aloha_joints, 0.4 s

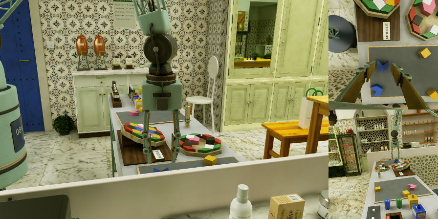R joints 26 46 119 3 15 -109, 630 -288 831, 1 1 -100, 98 -17 1, 64. Torso joints 165. Camera 449 -1046 1204, 23 93 -27, 97 -24 1
[0.454, 0.803, 2.075, 0.052, 0.260, -1.901, 0.36, 0.165]

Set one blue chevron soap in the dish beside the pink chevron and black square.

[0.451, 0.813, 2.074, 0.003, 0.254, -1.852, 0.36, 0.165]
